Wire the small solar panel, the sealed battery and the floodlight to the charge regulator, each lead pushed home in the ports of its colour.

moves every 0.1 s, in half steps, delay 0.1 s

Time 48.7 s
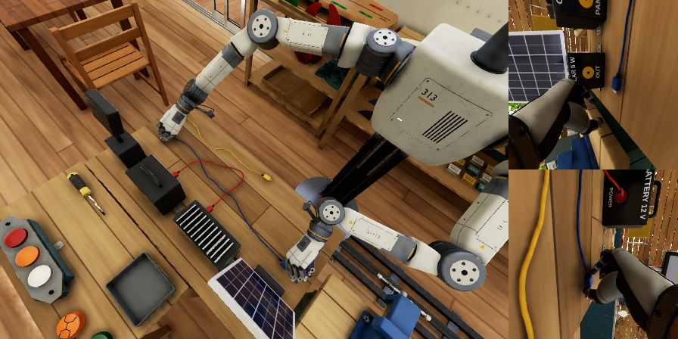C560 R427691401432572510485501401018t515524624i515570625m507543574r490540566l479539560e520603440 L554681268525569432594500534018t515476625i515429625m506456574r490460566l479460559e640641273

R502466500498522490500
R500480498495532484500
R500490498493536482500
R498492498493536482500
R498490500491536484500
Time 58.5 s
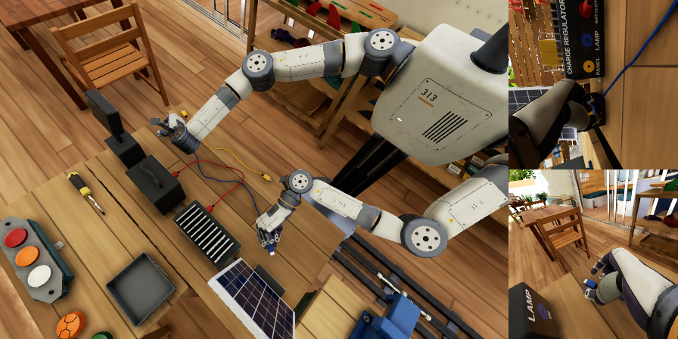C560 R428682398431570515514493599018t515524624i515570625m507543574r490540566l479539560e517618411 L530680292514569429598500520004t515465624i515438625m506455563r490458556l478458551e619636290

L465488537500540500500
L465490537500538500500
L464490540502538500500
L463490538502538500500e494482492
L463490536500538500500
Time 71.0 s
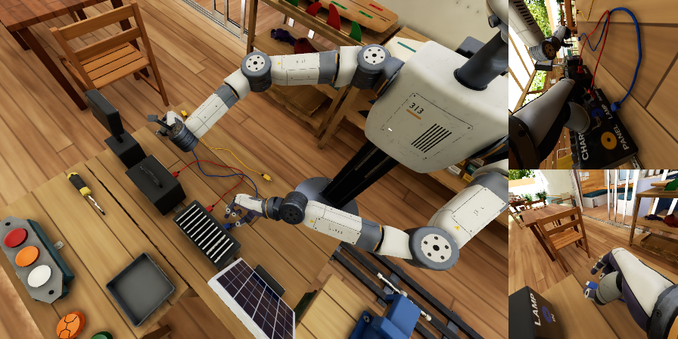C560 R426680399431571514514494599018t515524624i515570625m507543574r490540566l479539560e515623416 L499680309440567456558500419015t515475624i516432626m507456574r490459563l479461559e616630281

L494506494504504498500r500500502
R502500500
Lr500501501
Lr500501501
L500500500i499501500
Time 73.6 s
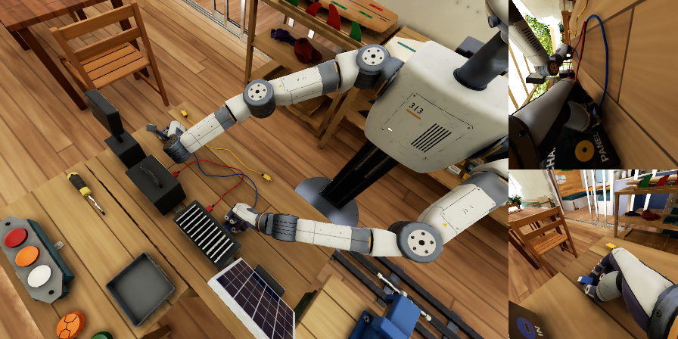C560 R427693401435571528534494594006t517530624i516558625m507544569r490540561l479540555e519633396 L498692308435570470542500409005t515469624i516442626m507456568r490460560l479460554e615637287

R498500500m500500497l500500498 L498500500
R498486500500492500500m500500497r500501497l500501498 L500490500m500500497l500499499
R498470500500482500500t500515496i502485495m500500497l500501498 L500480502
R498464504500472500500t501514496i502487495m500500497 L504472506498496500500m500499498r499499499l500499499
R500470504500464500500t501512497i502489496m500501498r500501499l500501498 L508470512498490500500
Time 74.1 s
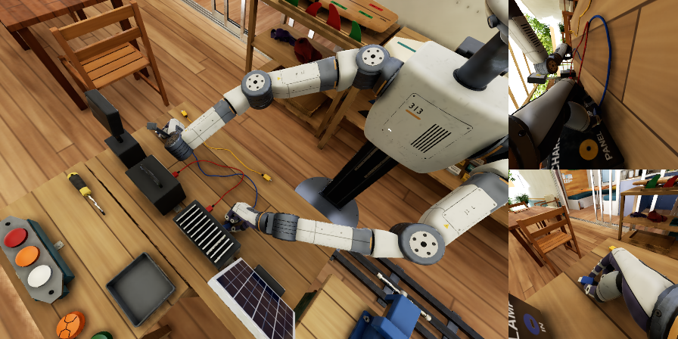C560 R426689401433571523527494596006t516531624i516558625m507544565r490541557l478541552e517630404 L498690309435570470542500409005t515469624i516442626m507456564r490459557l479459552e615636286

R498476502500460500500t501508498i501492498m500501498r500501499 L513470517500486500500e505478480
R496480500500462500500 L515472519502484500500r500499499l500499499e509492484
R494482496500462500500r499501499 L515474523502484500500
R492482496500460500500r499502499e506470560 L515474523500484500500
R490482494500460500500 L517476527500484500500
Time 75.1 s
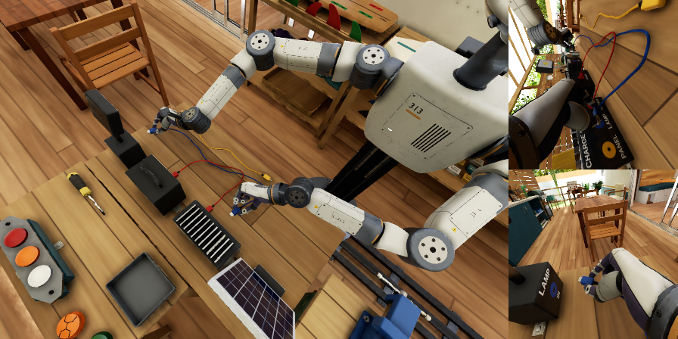C560 R422680397434571476460494592007t516530624i516559626m507545562r490543556l478542551e519618437 L505677319445570454565500424006t515469624i516442626m507455563r490458556l478458551e617634282

R484496489500460500500 L484484495500486500500
R482498491500460500500t501511497i502489496 L481492487500488500500
R482502489500462500500t501510498i501491497 L481498485500490500500
R484502489500464500500 L483502487500492500500
R485502487500476500500t501509498i501492498 L485502487
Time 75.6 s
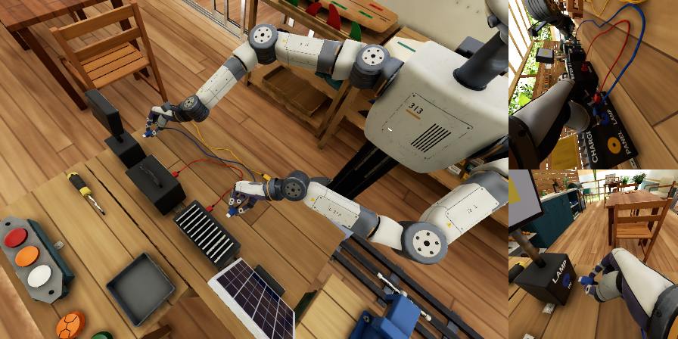C560 R418680393446571455432494573007t516530624i516558626m507545562r490543556l478542551e521616443 L501674316451570448573500431006t515469624i516442626m507455563r490458556l478458551e614633286

R488500488t501510497i501491497 L488500488
R492500488t501508497i501492497 L492498490
hold
Rt501508498
hold
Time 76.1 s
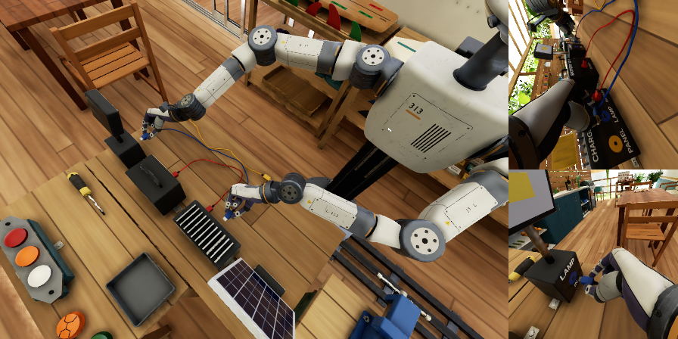C560 R416680391449571451427494568007t517530624i516559625m507545562r490543556l478542551e521616442 L499674314451570448573500432006t515469624i516442626m507455563r490458556l478458551e613633287

hold
hold
hold
R496504502500500496500 L498516500
R492510502500500492500 L496532500
R490510498502500490500 L494538500
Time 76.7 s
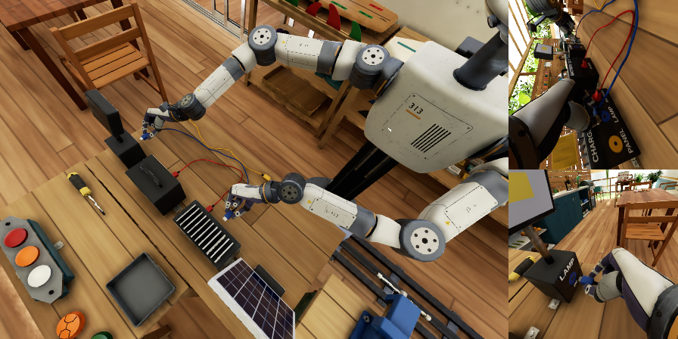C560 R416680391450571451427495568007t517530624i516559625m507545562r490543556l478542551e521617442 L499674314451570447573500432006t515469624i516442626m507455563r490458556l478458551e613633287

R490508492502500492500 L492532496
R492504492502500494500 L490522492502500502500
R492500492 L490514490
R492498490 L490506488
R490500490e493496482 L490502488
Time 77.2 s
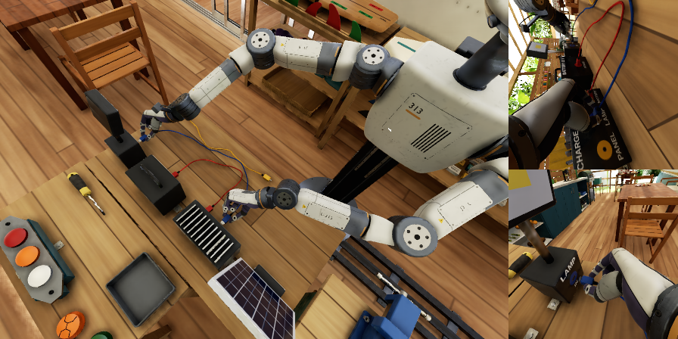C560 R414682389454575452426498568007t517530624i516559625m507545562r490543556l478542551e519617437 L496682313451570448573501432006t515469624i516442626m507455563r490458556l478458551e612636291

R492500492 L490500488
R494500492 L492500492
R496502492498502498500 L496500494498502498500
R496502492 L496502492498504498500
Rt501510497 L496502492
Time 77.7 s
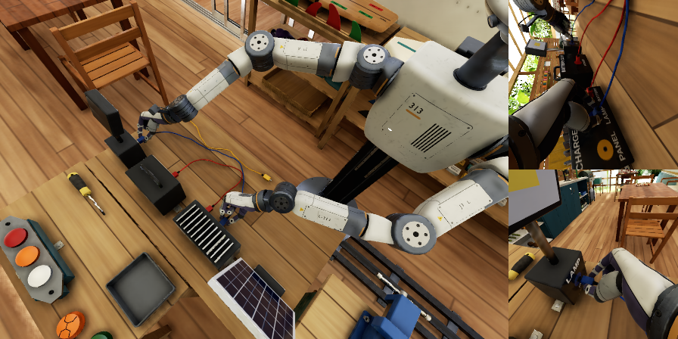C560 R412682388454575452427499568007t516530624i516558625m507545562r490543556l478542551e518617434 L495682311451570448573500431006t515469624i516442626m507455563r490458556l478458551e611635291

Rt502512497i502490497
Rt502514496i502488496
Rt502515496i502486495
Rt503517495i503484494
Rt503518494i503482493
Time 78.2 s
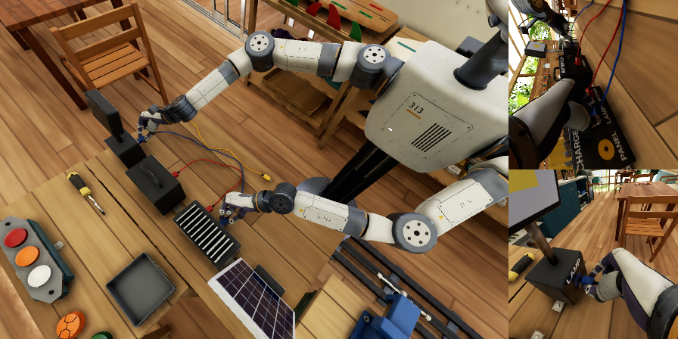C560 R412682388454575452427499569006t516531624i516558625m507545562r490543556l478542551e518617434 L494682311451570448572500431006t516469624i516442626m507455563r490458556l478458551e611634291

hold
R496502492500502500500t503523492i504478491 L498504492t501476492i504523490r500499500
R493504484498504498500t504529488i506472486 L493506486498502496500t503469487i506530485
R491506476496508494500t505531487i506471485 L491508478494506494500t503468486i506531484
R487508467492508494500i506470485 L487508471492508492500i505532483
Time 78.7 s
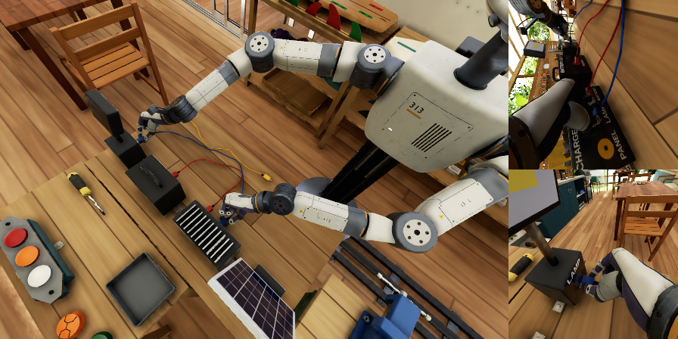C560 R412682387454575453430501571005t515532624i516558625m507545562r490543556l478542551e517618432 L494682310451570448571498429005t516468624i516442626m507455563r490457556l478458551e610633292

R480508461492508494500 L482512461494508492500t503468486
R478510455494506494500t504530487i506469484 L478512457496506494500
R480510461 L480512461496504496500
R485506467 L482510463
R483508467 L482510461
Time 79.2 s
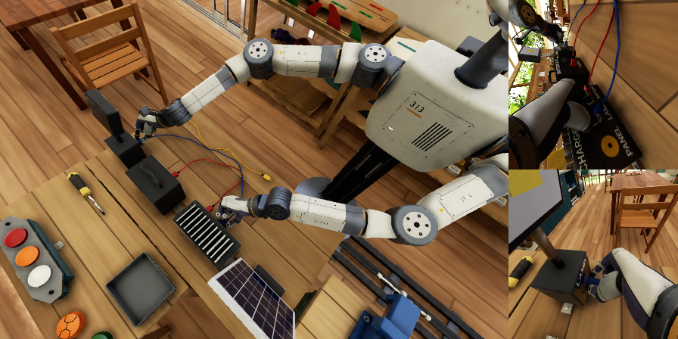C560 R410682384454575453434506575004t511533623i516559625m507545562r490543556l478542551e516619425 L492682308450570449566493425004t520467624i516441626m507455563r490457556l478458551e608630294

hold
R491508472 L489510468500496500500
R497506486502490504500 L493508482504490504500
R500506496506486508500 L498506492506486508500e508504488
R502506496506488506500 L498504492504488508500
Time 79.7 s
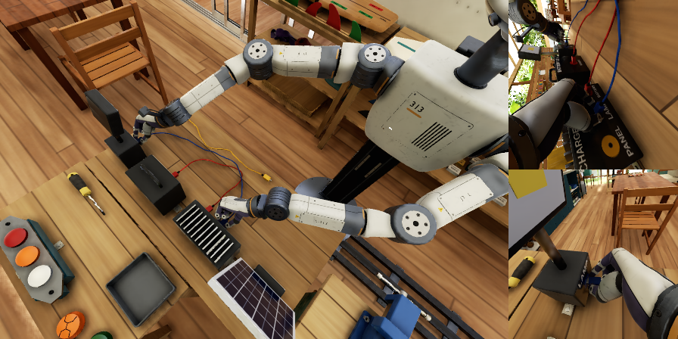C560 R409682384454575452432504573003t508534622i516559626m507545562r490543556l478542551e516619425 L492682307451570449568495427004t520467624i516442626m507455563r490457556l478458551e608631294

L498504490502494504500
hold
hold
hold
Rt507528488 L498504490
R498504492t505520493i504476490 Lt500477491i504524490
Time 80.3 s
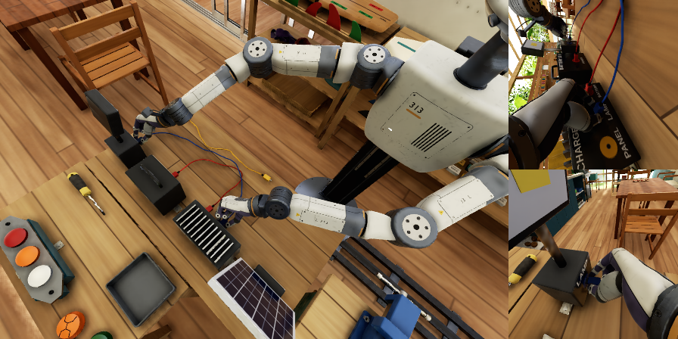C560 R409682384454575452429502571003t510534623i516559626m507545562r490543556l478542551e516619428 L492682307451570448571498429004t519467624i516441626m507455563r490457556l478458551e609631293

R498504494500496502500t502506499i501493498 L500502494500498500500t500493498i501507498
R498502496502496502500t501499500i501501500 L500502496502496502500t500501500i499499500
R500504498502496502500t501497500i501503500 L502504500502496502500t499504500i498497499
R502502500502496502500t501495500i500506500m500500501 L504504500502496502500t499506500i499495499m500500501
R504502502502496502500t504491501i499509499m500500502r500499502l500499501 L506504502t497509500i499491499m500499503r500500503l500501501
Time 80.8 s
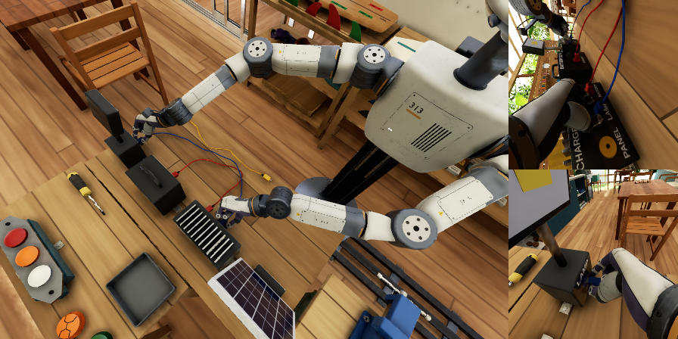C560 R409682384454575452428500569007t509532623i516562626m507545562r490543556l478542551e517619428 L492682307451570448572499431008t519469624i515438626m507455563r490457556l478458551e609632292

R504502504502498502500t505493501i499509499m500499506r500498506l501498505 L506502502502498502500t497505500i500491499m500501506r500503506l501502505
Rt504497501i499504499r500498504l500499504 Lt497502500i500496500m500503506r500502504l500502504
R502500504500500502500i499500500m499500506r500498506l501499506 L502502502500498502500m499502506r500502506l501502506
R506502510494500506500i500498500m499500506r500499505 L506504508494500504500m499500505r500501505
R513504516488500510500t501500500m500500502r500499505l501499504 L513506516488500510500i500501500l501500504
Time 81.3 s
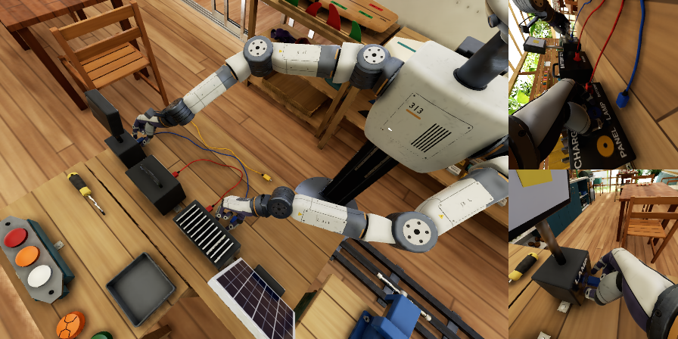C560 R410682384454574452427498568017t514525624i515570625m506544569r490541562l478540556e517619431 L493683308451569448573501432017t516476624i515430625m506457571r490460563l478461556e611634291

R519506521485500515500i500499500m500500502r500500502 L519506521483500515500m500500502l500500502
R521506523483498517500m500500502r500500501 L521506523483500517500i500501500m500500501
R519508521483498517500 L521506519483500517500m500500501l500500501
R515506515484500513500 L515504515487500515500
R508504510490500506500m500500501 L508504510
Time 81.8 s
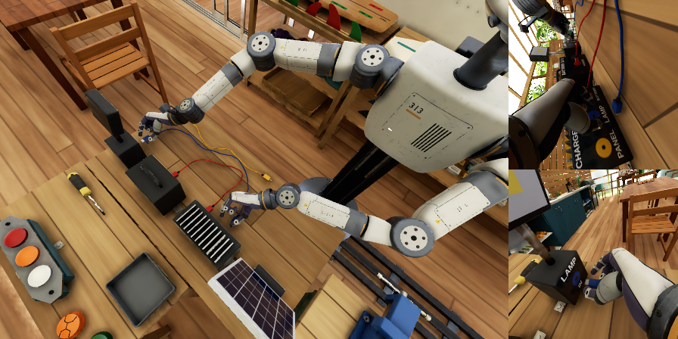C560 R413683389446562443426498568017t515525624i515569625m506544573r490540566l479539559e521620440 L497683312443556440573501432017t516476624i515430625m506457574r490460566l478461559e615642291

hold
L500500500498500500500
R500500500
hold
R504500510504502498500
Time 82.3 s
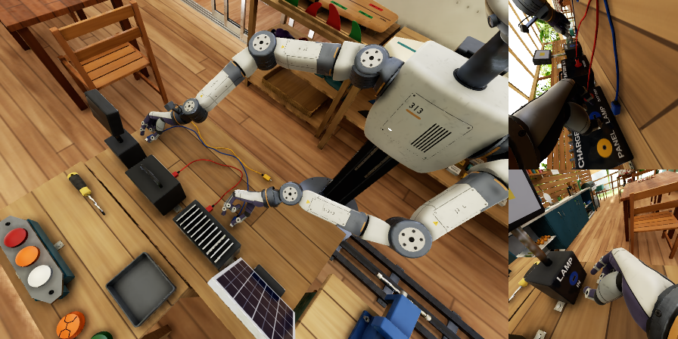C560 R414683390444558441427499568017t515525624i515569625m506543574r490540566l479539559e522621442 L498684313442552438573501432017t516476624i515430625m506457574r490460566l478461560e616644291

R513500525510506492500
R519500535514510487500
R522500537513510485500
R519502531512508488500
R513502521508504492500
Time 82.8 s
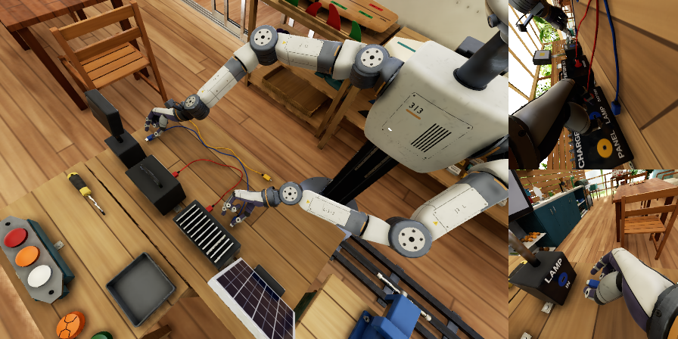C560 R418684397446566449430499572017t515525624i515569625m506543574r490540566l479539559e523618445 L498684313442552438573501432017t516476624i515430625m506457574r490460566l478461560e616644291

R506502512506502496500
R502500504
hold
hold
hold
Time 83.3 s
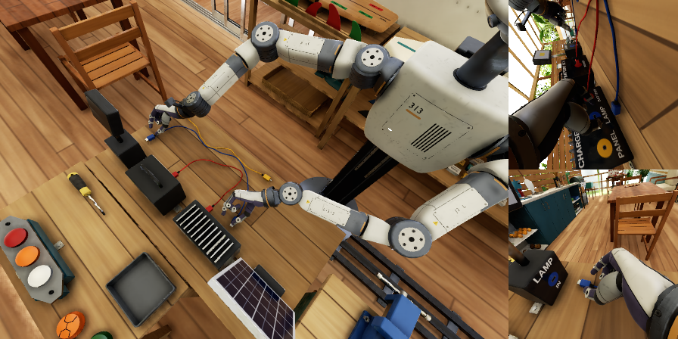C560 R420684400447571453432498573017t515525624i515569625m506543574r490540566l479539559e523616447 L498684313442552438573501432017t516476624i515430625m506457574r490460566l478461560e616644291

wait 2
R496516502500502500500
R494530504
R494538502500502498500
R496532502t500504500i500496500
R500526500
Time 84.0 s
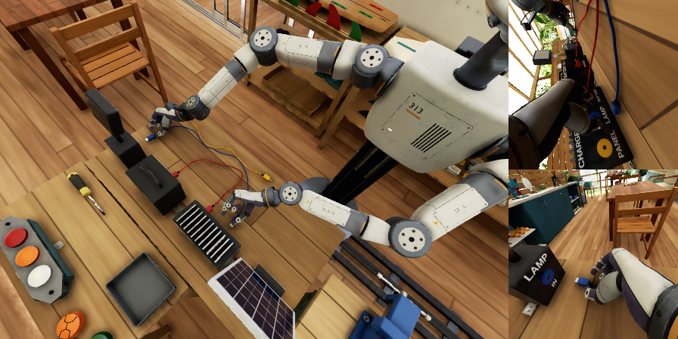C560 R419690400447571453433499574016t515525624i515569625m506543574r490540566l479539559e522619444 L498684313442552438573500432017t516476624i515430625m506457574r490460566l478461560e616644291

R500518502i500495500
R500510502t500503500i500495500
R500506500t499503500i500495500
Ri501495500
Rt499504500i501495500
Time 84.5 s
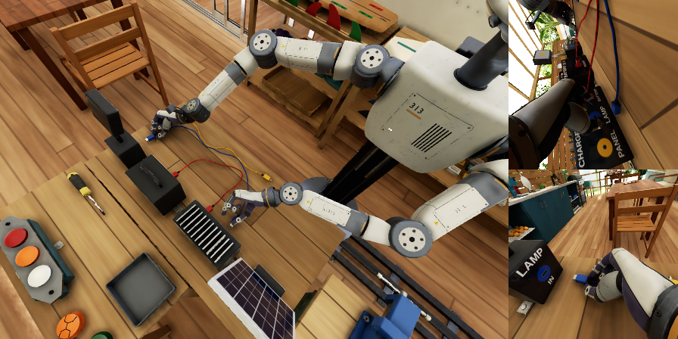C560 R419692400447571453433499574009t516529624i515562625m506544574r490540566l479539559e522621443 L498684313442552438573501432017t516476624i515430625m506457574r490460566l478461560e616644291

Ri501495500
Rt498504500i500495500
Rt498505500i500495500
Rt498505500i500495500
Rt498506500i501495500
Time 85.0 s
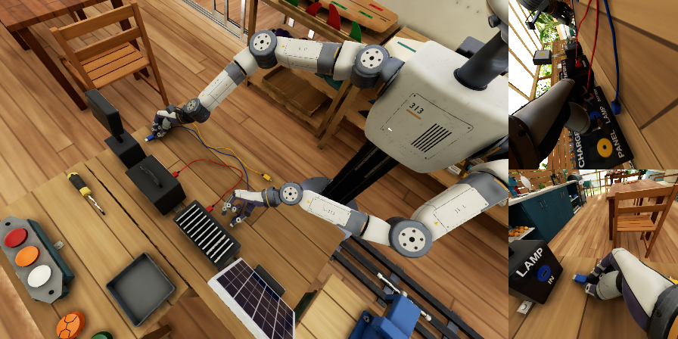C560 R419693400447571453433499574000t517534625i516554626m506544574r490540566l479539559e522621443 L498684313442552438573501432017t516476624i515430625m506457574r490460566l478461560e616644291

Rt498506500
Rt498504499i501496499
Rt498509497i501491497m500500498r500500499l500500499
Rt499517494i503483494m500500497r500500497l501500497
Rt499518494i503482493m500500497
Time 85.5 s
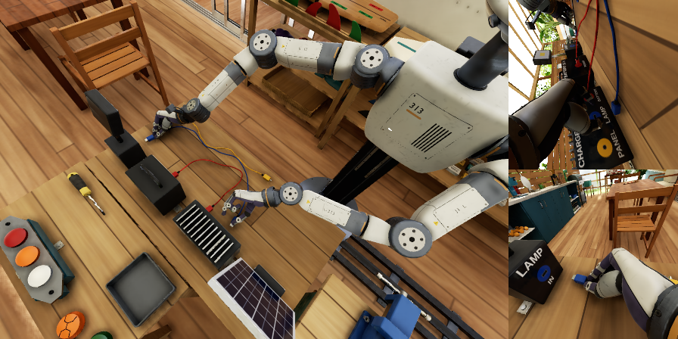C560 R419693400447571453433499574000t517535625i517552626m506544573r490540565l479539559e522621443 L498684313442552438573501432017t516476624i515430625m506457574r490460566l478461560e616644291

Rm500500497r500500497
Rt499512496i498491496m500500497r500500497l501501497
Rt501509497i500496498m500500497
Rm500500497r500501498l500501499
Rm500500499
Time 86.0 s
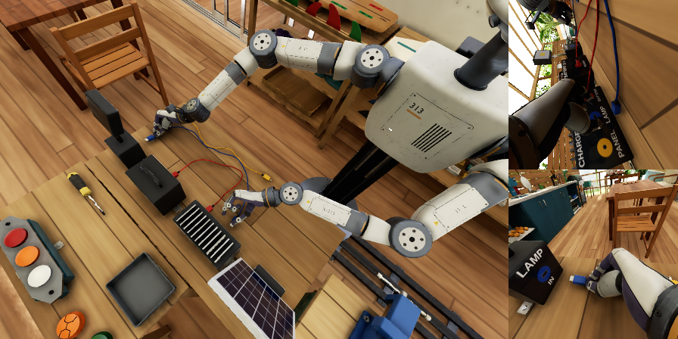C560 R419692400447571453433499574000t515538624i517547624m506544568r490540561l479540554e522621443 L498684313442552438573501432017t516476624i515430625m506457574r490460566l478461560e616644291

R500504500t501507498i501496499r500501500
R500502498t500499499i499506501m500500503r500500502l500500502
R498498498t501489500i498518501m500500506r500499504
R498496500t501486500i498521501m500500506r500499505
R498490500i498521499l500500502
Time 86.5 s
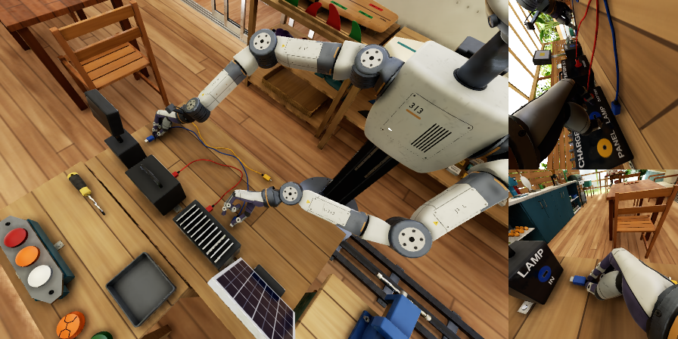C560 R419692400447571453433499574007t515530624i516561626m506544573r490540564l479540556e522620443 L498684313442552438573501432017t516476624i515430625m506457574r490460566l478461560e616644291

R500482500i499510499
R500476494502502502500l500500502
R497474484504502504500i500499500
R495478476504500506500
R495482482504498504500l500499501
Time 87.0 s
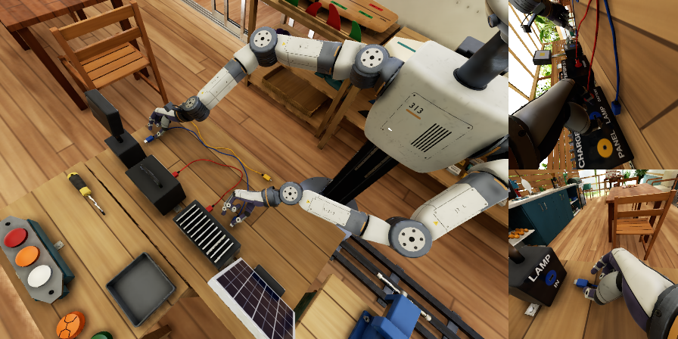C560 R418687398446571455433496575018t515524624i515570625m506544574r490540566l478540558e522619444 L498684313442552438573501432017t516476624i515430625m506457574r490460566l478461560e616644291

R498490492
hold
hold
R500500500l501500500
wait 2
R494512498500496500500
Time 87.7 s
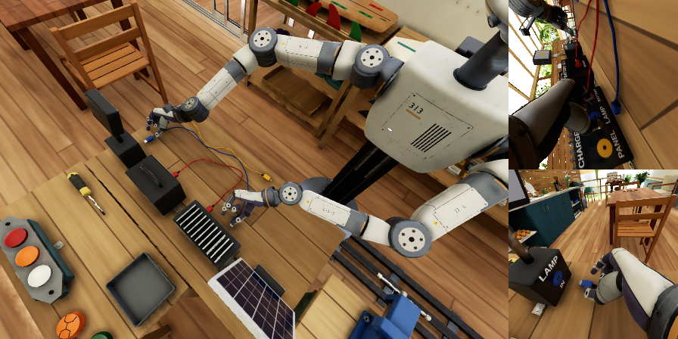C560 R418685397445571456433494574018t515524624i515570625m506544574r490540566l479539559e522619443 L498684313442552438573501432017t516476624i515430625m506457574r490460566l478461560e616644291

R488524498500494502500e493506482
R488530498500492502500
R494528498500494500500t500505500i500496500
R500524500
R500518500500498500500i500496500
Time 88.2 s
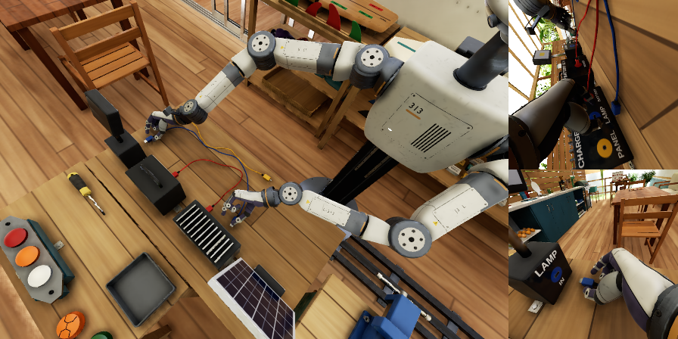C560 R416690396447571453430494571017t515525624i515569625m506544574r490540566l479539559e521621440 L498684313442552438573501432017t516476624i515430625m506457574r490460566l478461560e616644291

Rt500504500i500496500
Rt499504500i500496500
Ri500496500
Rt498504500i500496500
Rt498504500i500496500
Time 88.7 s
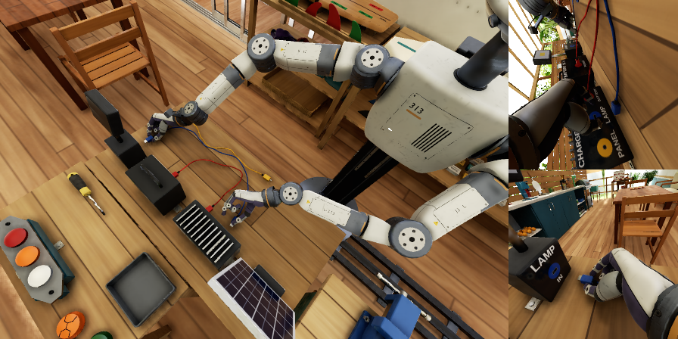C560 R416692396447570452429494570008t517531625i516563625m506544574r490540566l479539559e521622439 L498684313442552438573501432017t516476624i515430625m506457574r490460566l478461560e616644291

Rt498505500i499500500
Rt499506498i501494498
Rt499513495i502487495m500500497r500500498l500500498
Rt500518493i503481493r500500497
Rt500516494i503484494m500500497l501500497
R500502500t500517494i503483494m500500497r500500497
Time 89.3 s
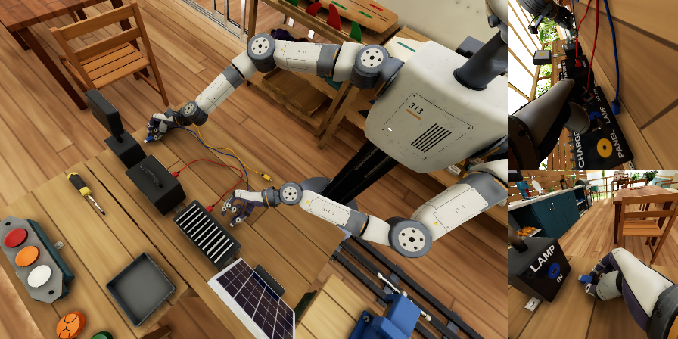C560 R416692396447570453429494570004t517533624i516561625m506544571r490540563l479539557e521622439 L498684313442552438573501432017t516476624i515430625m506457574r490460566l478461560e616644291

Rt499514495i502486495m500500497r500500497l501501497
Rt499509498i501491498m500500497
R500500500t499510497i502489497m500500497r500500497l500500498
R500490500t499512496i502487496m500500497l500500498
R500474498t499515495i502485495m500500497r500501497l500500498
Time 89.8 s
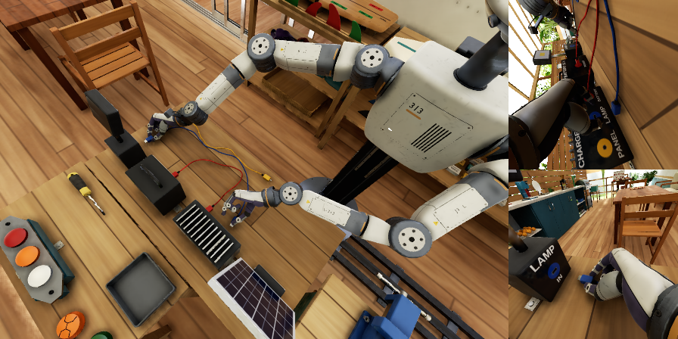C560 R416692396447571453429494570005t517533624i516561625m507544567r490540560l479540554e521622439 L498684313442552438573501432017t516476624i515430625m506457574r490460566l478461560e616644291

R500448496t500509497i501491497m500500497l500501498
R502426492t500507498i501493498m500500497
R504408490500498500500t501507498m500501498r499501499l500501499
R503396486500496500500l500501499
R503390486r500501499
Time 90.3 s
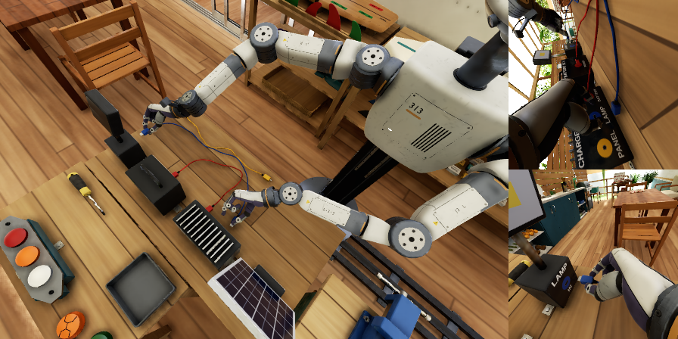C560 R417673394448571452428494569006t516533624i515561625m507545563r490541557l478541552e523614446 L498684313442552438573501432017t516476624i515430625m506457574r490460566l478461560e616644291

R503392486500498500500
R504406490500498500500
R502428492r499502499
R500488496
R502550500
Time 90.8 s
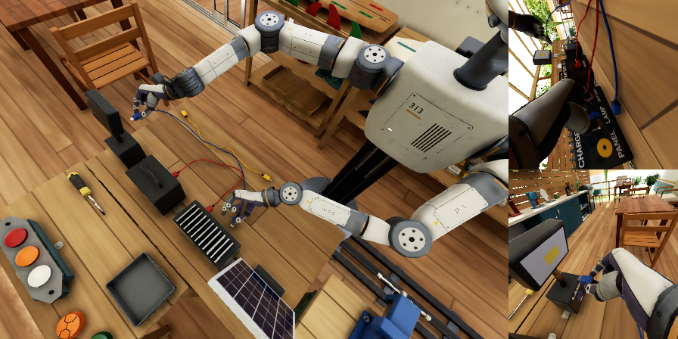C560 R417653392448571452427494569006t516533624i515561625m507545563r490542556l478541551e524610450 L498684313442552438573501432017t516476624i515430625m506457574r490460566l478461560e616644291

R502594502e493514486
R502604504
R502596504
R504586502t501508498
R498554496
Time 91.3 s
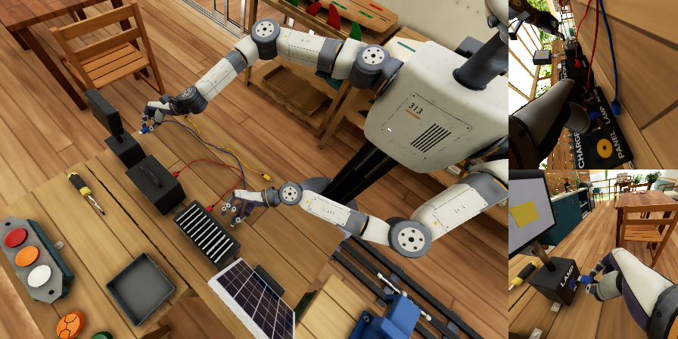C560 R418675393448571451427494568006t516533624i515561625m507545563r490543556l478541551e523614446 L498684313442552438573501432017t516476624i515430625m506457574r490460566l478461560e616644291

R492522490
R492500492t502508498
hold
hold
hold
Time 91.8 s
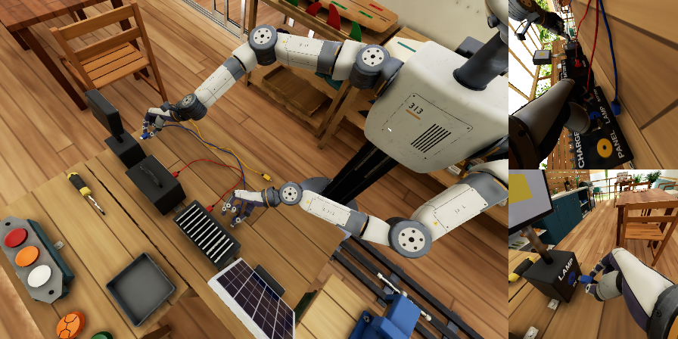C560 R417680391448571452427494568006t517532624i515561625m507545563r490543556l478541551e521617443 L498684313442552438573501432017t516476624i515430625m506457574r490460566l478461560e616644291

hold
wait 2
R496506498502498498500
R490512494504496496500
R488512490506496494500
R488506488
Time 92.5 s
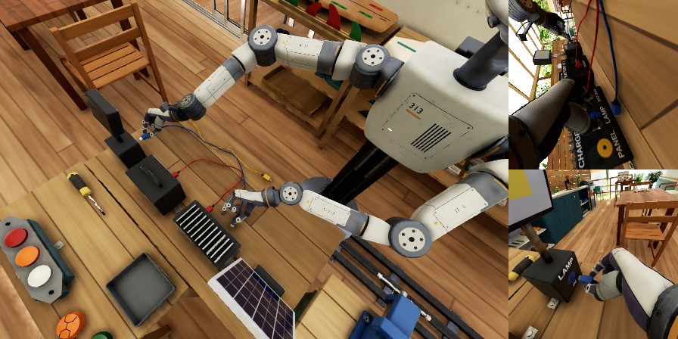C560 R416681391450572452426494567006t517532624i515561625m507545563r490543556l478541551e521617441 L498684313442552438573501432017t516476624i515430625m506457574r490460566l478461560e616644291

R489500486
R490498488
R490498490
R492500492
R494500494
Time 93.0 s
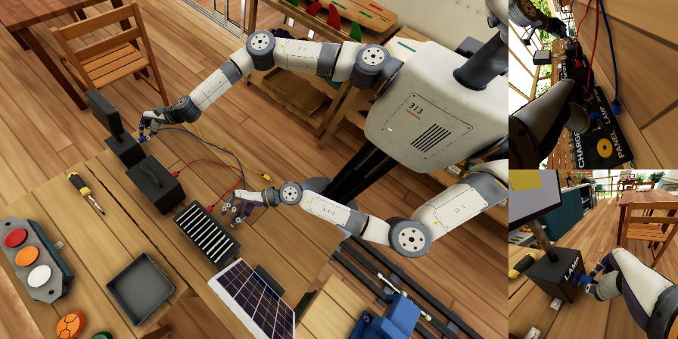C560 R413681388452574453426494567006t517532624i515561625m507545563r490543556l478541551e519619437 L498684313442552438573501432017t516476624i515430625m506457574r490460566l478461560e616644291

R496500494
R496502492500502500500t501509497i501491497
R496502488498502498500t502511497i502489496
R496502488498502498500t502513496i502487495
R496502490498502498500t503515495i503486495
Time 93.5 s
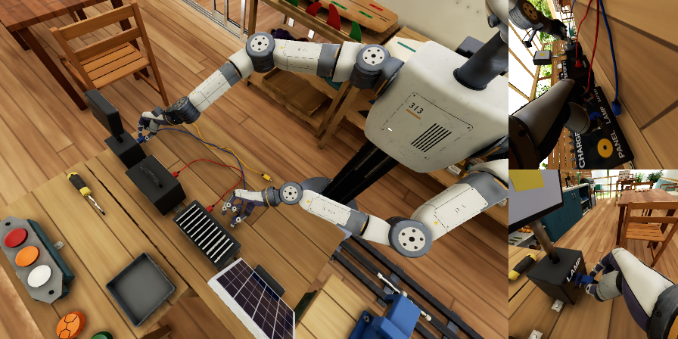C560 R412681387451574453426495568005t516533624i515561625m507545563r490543556l478541551e519619435 L498684313442552438573501432017t516476624i515430625m506457574r490460566l478461560e616644291

Rt503517495i503484495
Rt503518494i503484494
Rt503517494i502483494
hold
hold
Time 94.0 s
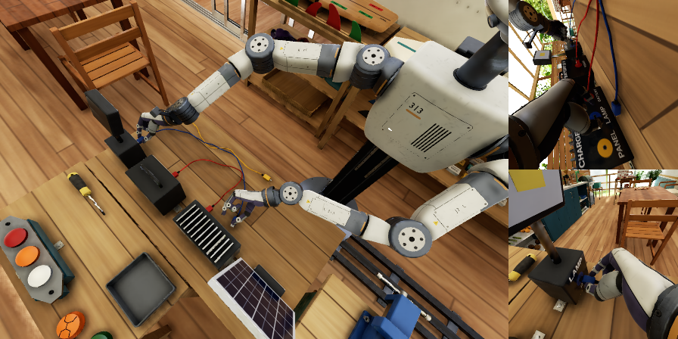C560 R412682386452574453427496568005t516534624i516561625m507545563r490543556l478541551e518619434 L498684313442552438573501432017t516476624i515430625m506457574r490460566l478461560e616644291

hold
hold
hold
hold
hold
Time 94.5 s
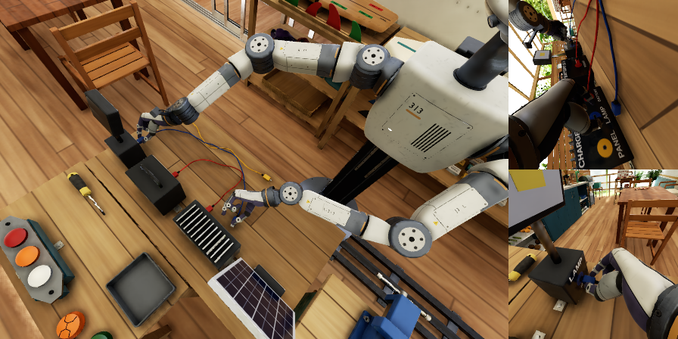C560 R412682386452574453427496568004t516534624i515561625m507545563r490543556l478541551e518619434 L498684313442552438573501432017t516476624i515430625m506457574r490460566l478461560e616644291

hold
hold
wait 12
Rt504524491i505475489
R498502494t505528488i506471486
R498502492498502498500t505529487i506470485
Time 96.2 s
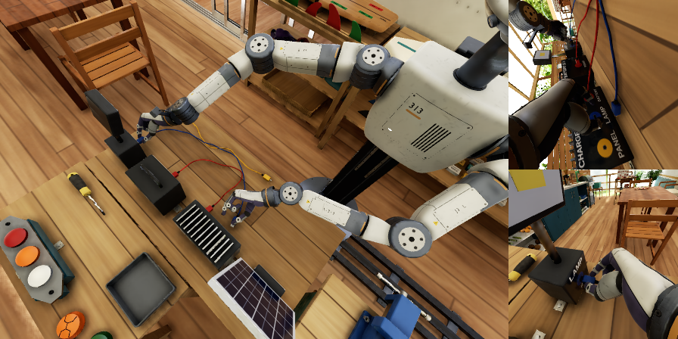C560 R412682386452574453427496568004t516534624i515561625m507545563r490543556l478541551e518619434 L498684313442552438573501432017t516476624i515430625m506457574r490460566l478461560e616644291

R498502488
R495502486498504498500
R493504484498504498500
R493504482496504498500
R493504480496502498500
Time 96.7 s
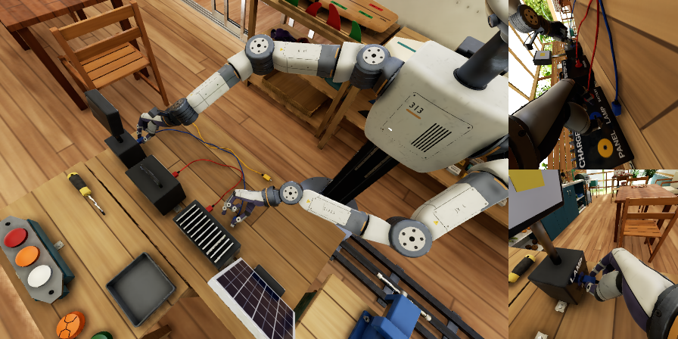C560 R412682386451574454430498571004t515534623i516561625m507545563r490543556l478541551e518620433 L498683314441552438573501432017t516476624i515430625m506457574r490460566l478461560e616644291

hold
hold
hold
hold
R493504482t507533484i507466482
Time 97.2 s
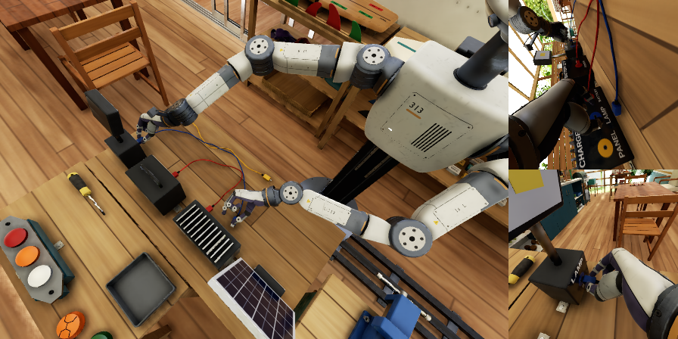C560 R412681386451574454430499572004t515535623i516561625m507545563r490543556l478541551e518620432 L498683314441552438573501432017t516476624i515430625m506457574r490460566l478461560e616644291

R493504480498500498500t509538480i509462477
R493504478t509538479i509461477
R493504476496500498500
R491504472496502498500t509538479
R491504472496502498500
